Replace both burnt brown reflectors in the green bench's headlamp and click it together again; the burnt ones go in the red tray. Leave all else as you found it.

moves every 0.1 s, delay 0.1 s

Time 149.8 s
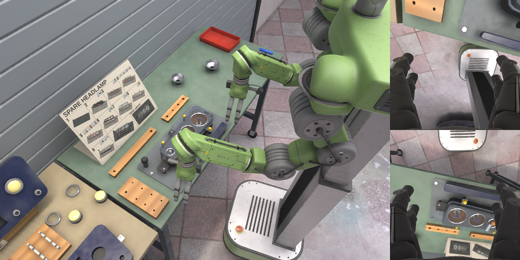C552 R547723454500600500469500405126t518427647i518572647m482572647r482428647e619688464 L498740375500600500533500594126t518573647i518427647m482427647r482573647e572698371

R483507529500486500500t500503500i500496500m500496500r500504500 L498501544500503500500t500490500i500511500m500511500r500489500
R483508530500483501500t500503500e485505499 L497501552500504500500t500493500i500511500m500511500r500489500
R484507528500482501500t500503500e485505500 L497501555501504500500t500495500i500511500m500511500r500489500
R486507526501481501500t500508502i500486503m500486503r500514503 L500501556501505500500t500495500i500511500m500511500r500489500
R488506526501481501500t500500499i500500499m500500499r500500499 L503500555501506500500t500494499i500511498m500511498r500489498
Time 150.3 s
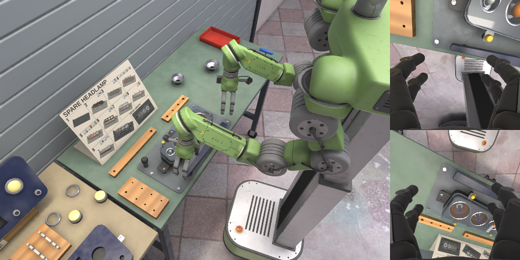C552 R539727468500600499495499400115t518434647i518566647m482566647r482435647e611690463 L497741399500600499538501592095t518557647i518446647m482446647r482554647e567696375

R490506525501482500500t500506501i500489501m500489501r500511501 L510501554501506500500t500493500i500511494m500511494r500489494
R491505524500482500500t500497499i500506498m500506498r500494498 L517501552501506501500t500492500i500512489m500512489r500488489
R492506523500482501500 L525501549501506501500t500491498i500513486m500513486r500487486
R493506523501482501500 L531501546501506500500t500491494i500511489m500511489r500489489
R494506524501482501500 L536501542501505499500t500491491i500510494m500510494r500490494
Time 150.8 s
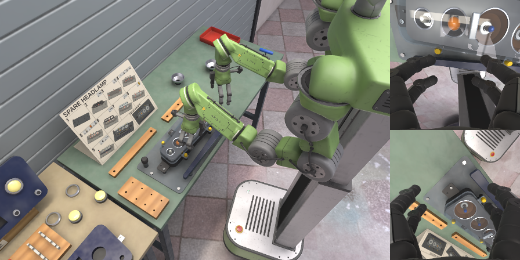C552 R533731482501600499529499404109t518436647i518562647m482562647r482438647e605689465 L503742427499600499548501588065t518546646i518465636m482465636r482535636e564694382

R494506524500482501500 L538501539501505500500t500491488i500508498m500508498r500492498
R495507524500482500500 L537503535501504500500t500489490i500505500m500505500r500495500
R495507525501482500500 L533506531501503499500t500491493i500503500m500503500r500497500
R496508527501482501500 L522511520501502499500t500492497
R497509530501482501500e490505509 L511515509501502500500t500502501i500503499m500503499r500497499e501502501
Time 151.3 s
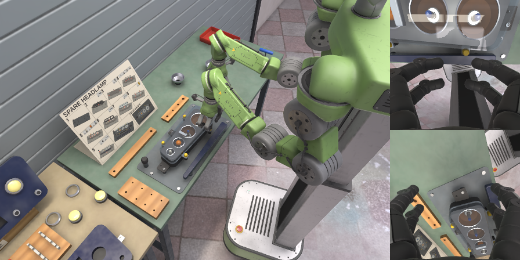C552 R529735495501600499560499420114t518435647i518565647m482565647r482435647e599689469 L522743448500600499555501583037t518529632i518476631m482476631r482524631e568693387

R498509532500482501500 L504510502t500494497i500513494m500513494r500487494
R499509532500484500500 Lt500498499i500502499m500502499r500498499
R500508527501488500500 Lt500490496i500507497m500507497r500493497
R500506520501492501500 L501500499t500499501i500493503m500493503r500507503
R501503510
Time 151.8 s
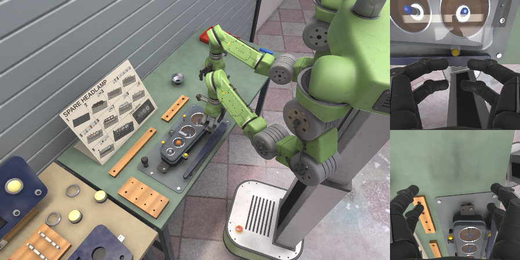C552 R528740512500600499581499441114t518435647i518565647m482565647r482435647e594689474 L525748451500600500557500582024t518523629i518483628m482483628r482517628e569693387

R501500502501499500500
hold
hold
R501499499
hold
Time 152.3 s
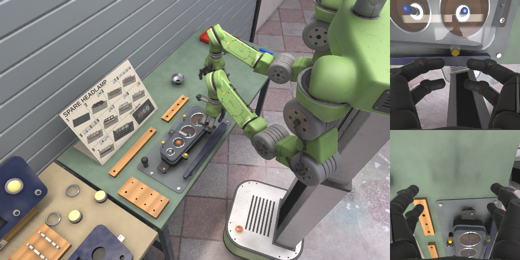C552 R528741515500600500583500444114t518435647i518565647m482565647r482435647e593690475 L525748451500600500557500582030t518523631i518477630m482477630r482523630e569694387

R501498499 L501499499
hold
hold
hold
L502506498
L502513498
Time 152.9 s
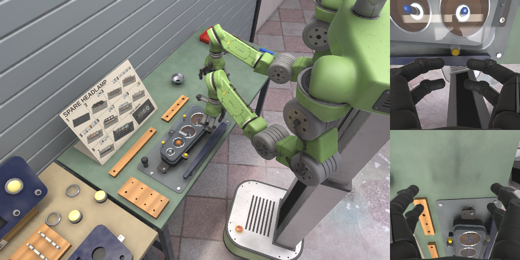C552 R528741515500600500583500444114t518435647i518565647m482565647r482435647e593690475 L525748451500600500557500582030t518523631i518477630m482477630r482523630e569694387

L503518498
L502518499
L502518499500500500500
L501516499
L501514499
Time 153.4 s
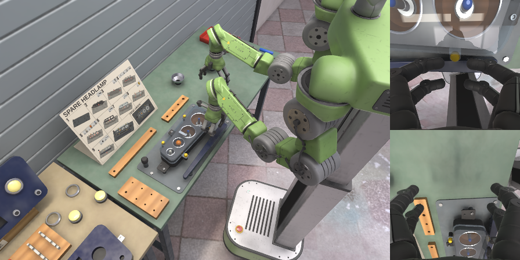C552 R528741515500600500583500444114t518435647i518565647m482565647r482435647e593690475 L526757450500600500557500582030t518523631i518477630m482477630r482523630e569697386

L501512499
L501507499
Le499509501
hold
hold
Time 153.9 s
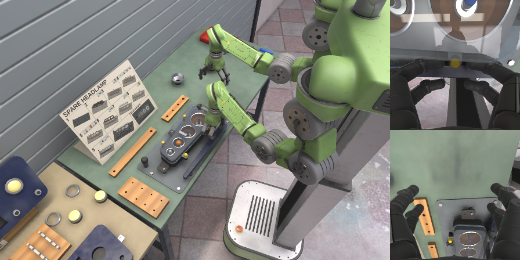C552 R528741515500600500583500444114t518435647i518565647m482565647r482435647e593690475 L526762450500600500557500582030t518523631i518477630m482477630r482523630e569700386

Lt500495500i500502500m500502500r500498500
L500500500t500493500i500505500m500505500r500495500
hold
Li500505500m500505500r500495500
Lt500498500i500505500m500505500r500495500
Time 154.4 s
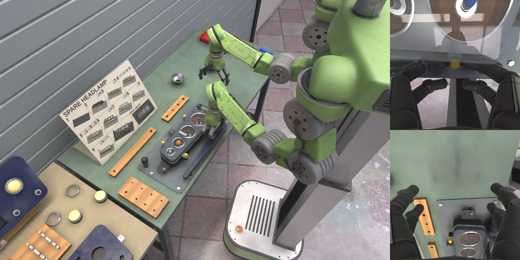C552 R528741515500600500583500444114t518435647i518565647m482565647r482435647e593690475 L526762450500600500557500582020t518517631i518481630m482481630r482519630e569700386

Li500505500m500505500r500495500
Lt500498500i500505500m500505500r500495500
Lt500497500i500499500m500505500r500495500
Lt500496500i500499500m500505500r500495500
L501500499t500501500m500505500r500495500
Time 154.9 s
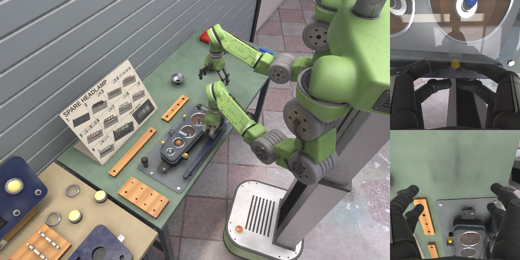C552 R528741515500600500583500444114t518435647i518565647m482565647r482435647e593690475 L526762450500600500557500582014t518514631i518485631m482489630r482512630e569700386

Lm500505500r500495500
Lm500505500r500495500
R501499499 Lt500495498i500506497m500504497r500496497
Lt500486492i500519489m500516488r500484488
Lt500480486i500528480m500525478r500475478
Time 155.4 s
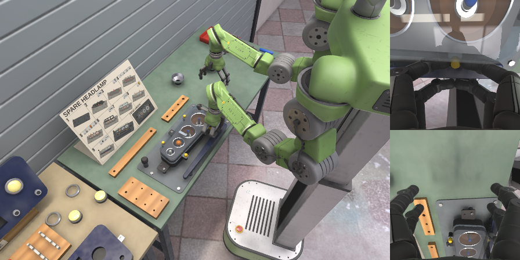C552 R528741515500600500583500444114t518435647i518565647m482565647r482435647e593690475 L526762450500600500557500582012t518514630i518486630m482494630r482506630e569700386

Lt500479485i500529478m500527477r500473477
Lt500479485
hold
Li500530477
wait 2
L500498499
L500496499
hold
L500496499
hold
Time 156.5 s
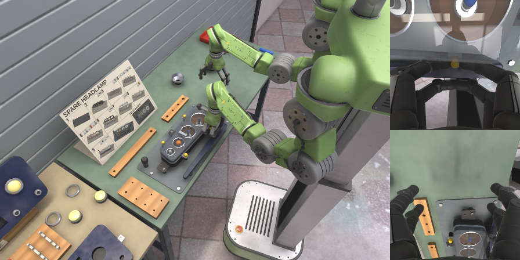C552 R528741515500600500583500444114t518435647i518565647m482565647r482435647e593690475 L526762450500600499557500582010t518512631i518486631m482495628r482505629e569699386

hold
L501494499
L501493499
L501495499
L501499499
hold
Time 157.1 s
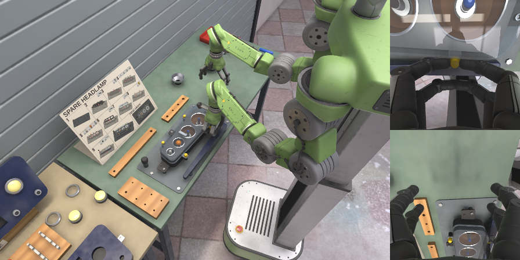C552 R528741515500600500583500444114t518435647i518565647m482565647r482435647e593690475 L526760450500600500557500582010t518512631i518486631m482495628r482505629e569699386

hold
L501492499t500482486i500526480m500523482r500477482
L501484498t500485490i500522485m500518487r500481487
L500474498t500487492i500519488m500516490r500484490
L498468497t500489492i500517489m500514491r500486491
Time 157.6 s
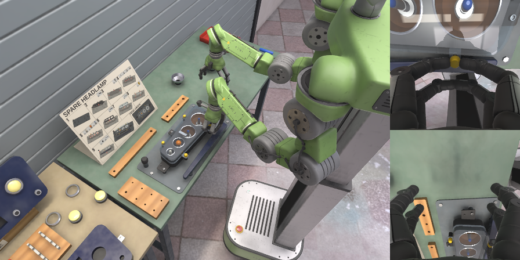C552 R528741515500600500583500444114t518435647i518565647m482565647r482435647e593690475 L526755450500600500557500582010t518512631i518486631m482495629r482505629e569698386

L489472490t500490493i500515490m500512492r500487492
L477482481t500491494i500514491m500511493r500489493
L467491473t500491495i500513492m500510494r500489494
L460497468t500492495i500512493r500490494
L458500465
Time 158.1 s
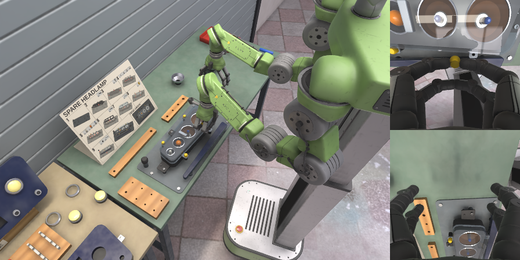C552 R528741515500600500583500444114t518435647i518565647m482565647r482435647e593690475 L514745442500600500557500582010t518513631i518486631m482495629r482505629e567693385

L457500465m500509495
L458499465t500492496i500511494r500491495
L458499465t500493496
L458500466
L458500466
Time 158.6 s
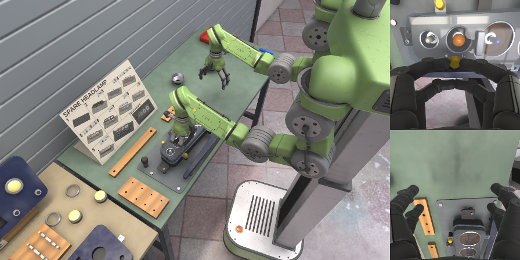C552 R528741515500600500583500444114t518435647i518565647m482565647r482435647e593690475 L489745422501600500557499582011t518513631i518486631m482495629r482505630e555692384

L458499466
L457499466
L457499466
L458499466
L458499466
